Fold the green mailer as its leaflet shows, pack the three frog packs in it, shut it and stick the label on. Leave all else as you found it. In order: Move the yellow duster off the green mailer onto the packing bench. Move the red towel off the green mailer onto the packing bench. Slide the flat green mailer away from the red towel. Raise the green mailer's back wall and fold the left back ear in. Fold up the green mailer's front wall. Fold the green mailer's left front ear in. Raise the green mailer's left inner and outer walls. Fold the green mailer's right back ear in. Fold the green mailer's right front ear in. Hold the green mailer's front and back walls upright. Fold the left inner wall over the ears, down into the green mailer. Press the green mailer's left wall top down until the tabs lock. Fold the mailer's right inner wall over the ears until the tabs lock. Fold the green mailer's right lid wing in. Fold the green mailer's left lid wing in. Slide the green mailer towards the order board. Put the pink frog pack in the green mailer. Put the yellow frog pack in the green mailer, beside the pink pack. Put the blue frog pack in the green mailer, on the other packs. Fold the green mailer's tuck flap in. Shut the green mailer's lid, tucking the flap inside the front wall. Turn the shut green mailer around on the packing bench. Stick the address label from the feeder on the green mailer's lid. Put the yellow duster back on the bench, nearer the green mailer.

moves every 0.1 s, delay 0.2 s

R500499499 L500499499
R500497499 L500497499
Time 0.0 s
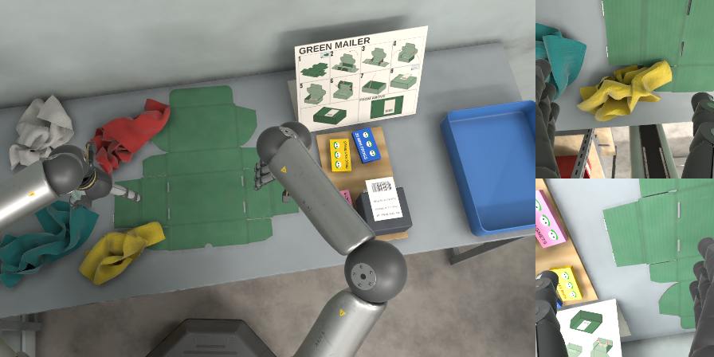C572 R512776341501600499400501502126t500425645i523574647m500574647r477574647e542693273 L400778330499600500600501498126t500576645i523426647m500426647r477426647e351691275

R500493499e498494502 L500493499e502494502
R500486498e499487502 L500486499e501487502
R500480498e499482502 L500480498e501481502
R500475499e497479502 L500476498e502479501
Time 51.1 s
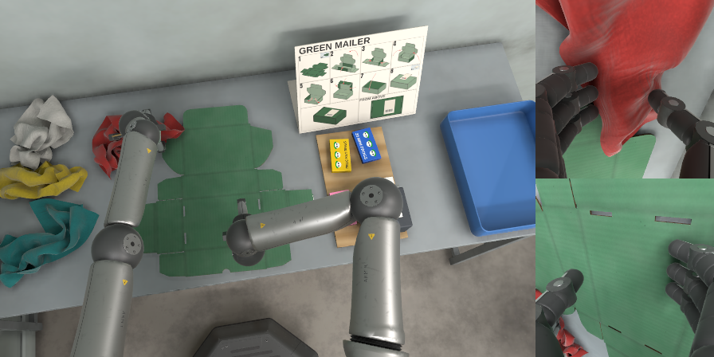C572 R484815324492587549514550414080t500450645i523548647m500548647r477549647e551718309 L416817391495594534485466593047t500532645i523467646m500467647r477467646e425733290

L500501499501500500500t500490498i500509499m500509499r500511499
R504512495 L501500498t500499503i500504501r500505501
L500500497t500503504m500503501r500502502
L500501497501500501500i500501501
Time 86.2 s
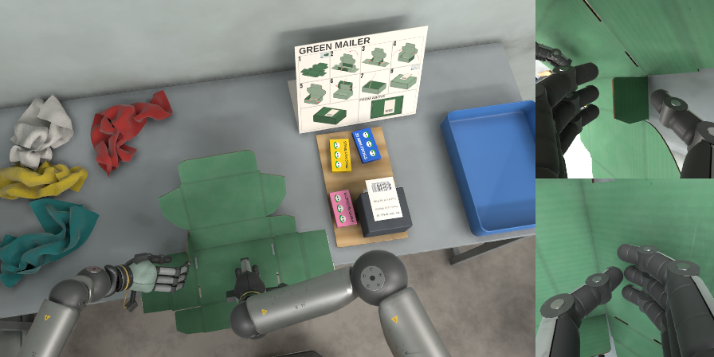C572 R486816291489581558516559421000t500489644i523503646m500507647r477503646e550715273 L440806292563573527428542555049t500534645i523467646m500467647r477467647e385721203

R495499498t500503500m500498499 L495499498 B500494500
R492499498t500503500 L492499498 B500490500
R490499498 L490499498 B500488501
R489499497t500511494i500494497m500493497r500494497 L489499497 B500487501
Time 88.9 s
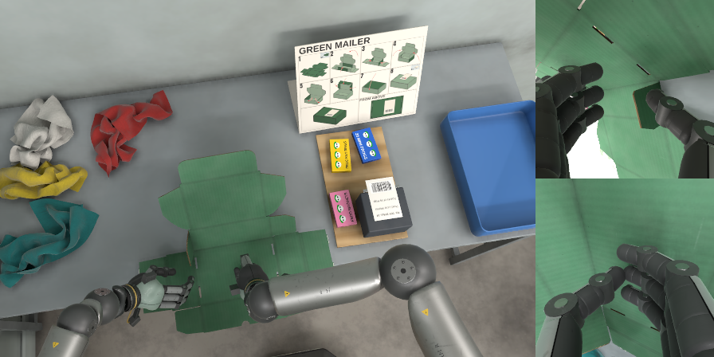C572 R485815292477588543520547414000t500492644i523502646m500506647r477502646e564715277 L444805282555577534428523566040t500530645i523471647m500472647r477472647e392718189

R499498504488491507500m500497499 L510498472512506510500t500501500i500501500m500499500r500499500
R499498503493489506500 L512499477510506510500m500500501r500500501
R499499502501485504500 L514501485508506509500t500501501m500499501r500499501
R500500501505483503500 L515503491506507509500
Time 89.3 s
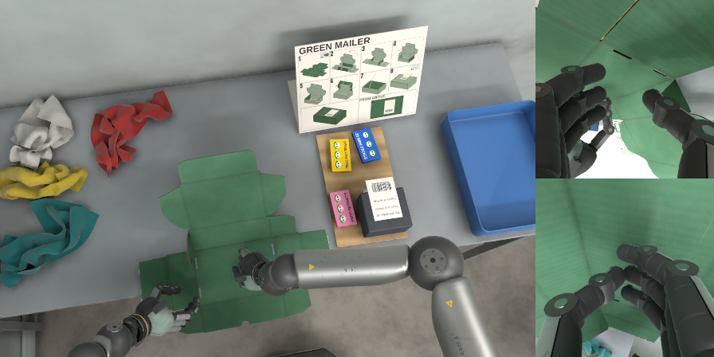C572 R484815293464591522528533410000t500492644i523502646m500506647r477502646e577715280 L447805271546577544432499573034t500526644i523474646m500475646r477475646e390715175

R500500500506482502500 L515503493506507509500
R500500500507483502500 L516503492505507509500
R500500500507483503500e505494501 L516503491505506509500
R500500500507483503500 L516502491506506508500
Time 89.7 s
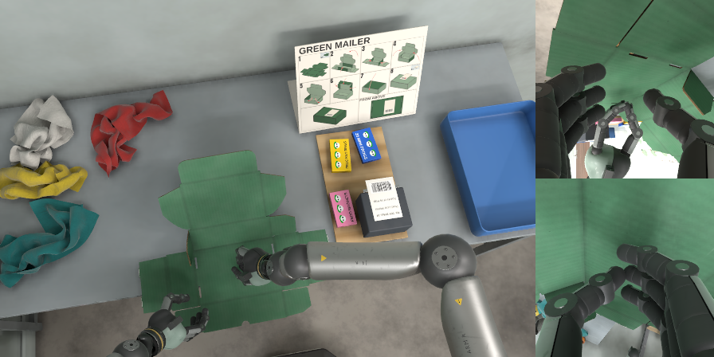C572 R483815294456588515547538420000t500492644i523502646m500506647r477502646e581715281 L453806266540578548441482579036t500527645i523474646m500474647r477474647e391715172

R500499501507483502500 L515502492506507508500
R500500500507482502500 L515503492506507509500
R499500501507482502500 L515504491506506509500
R500500500507483502500 L515503491506506509500
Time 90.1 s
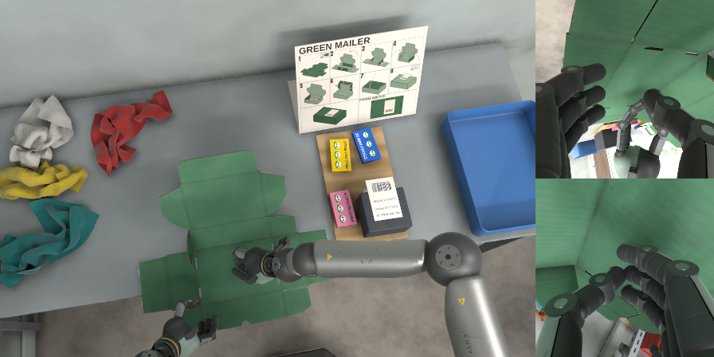C572 R482815294449585512564547439000t500492644i523502646m500506647r477502646e583713281 L459808263535579551452468582036t500527645i523474646m500474647r477474647e391717173

R499499500507483503500 L516503492506507509500
R500499500507483503500 L515503491505506509500
R500499501507483502500 L515503491505506509500
R500500501507483502500 L515503492506507509500
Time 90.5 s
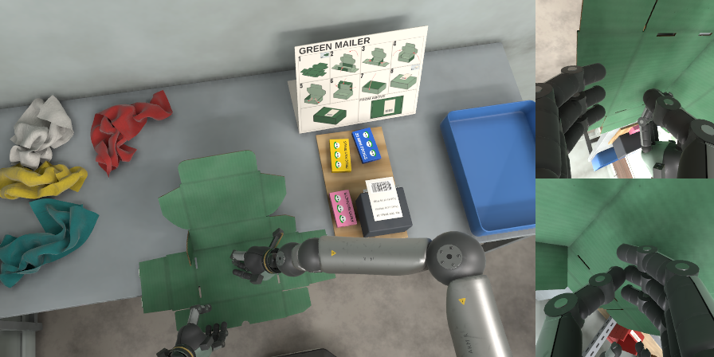C572 R481816294444583507576554463000t500492644i523502646m500506647r477502646e584712281 L465810259529578555466455582036t500527645i523474646m500474647r477474647e391719175

R499500500506483502500 L515503492506507508500
R499500499506483502500e500506500 L516503491506506508500e502509511
R499499500507483502500 L516503491506506509500e503512512
R500500500507483502500 L515503492506506509500
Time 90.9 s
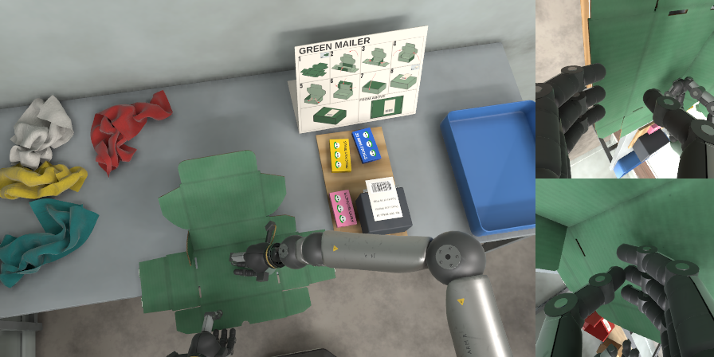C572 R481816295441580500580559489000t500492644i523502646m500506647r477502646e583711281 L471811256525577559480445581036t500527645i523474646m500474647r477474647e391723178

R499499501507483502500 L515504491506506509500
R500499500505488502500e502510500 L511503493504505506500
R501499500502495501500
hold
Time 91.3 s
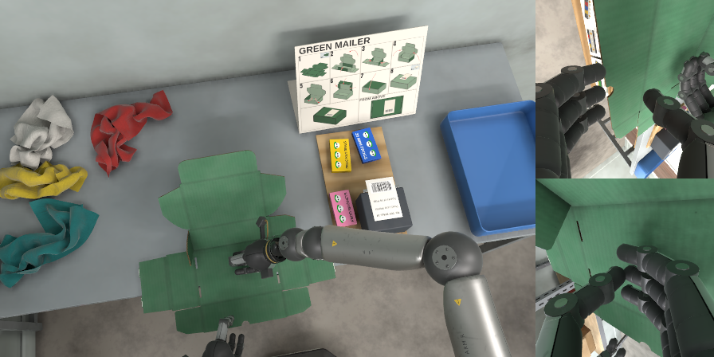C572 R480816295439579492578561516000t500492644i523502646m500506647r477502646e582712281 L477813253520575563495436577036t500527645i523474646m500474647r477474647e393729182

hold
hold
hold
hold
R500499499
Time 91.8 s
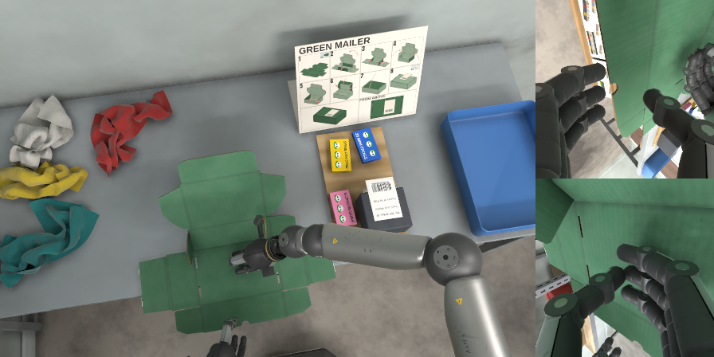C572 R480816295439579491576561521000t500492644i523502646m500506647r477502646e583714281 L478813252520574564498435576036t500527645i523474646m500474647r477474647e393730183

hold
hold
hold
R501507500 L505510499
R501516501 L509520499
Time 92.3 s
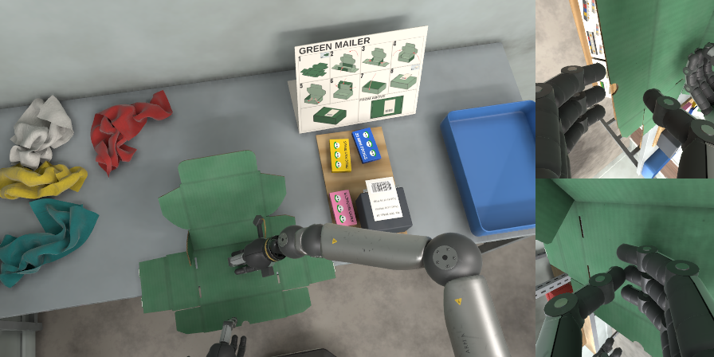C572 R479816295439579491576561520000t500492644i523502646m500506647r477502646e583714281 L478813252520574564498435576036t500527645i523474646m500474647r477474647e393730183

R501520500 L507521502
R502517500 L502517505
R502511499m500498499 L500509504
Rt500503499m500501500 L500503503
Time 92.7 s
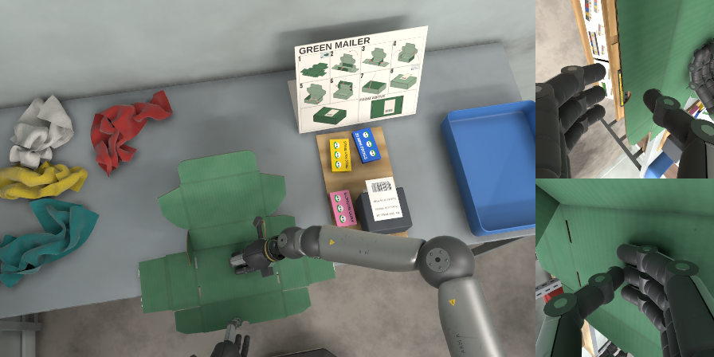C572 R479822295439578490576562520000t500491644i523502646m500503646r477501646e582718281 L480821253520574564498435576036t500527645i523474646m500474647r477474647e395736187

Rr500503501 L498499513
Rt500503498 L496496523
L497484521
Rm500503501 L498472513
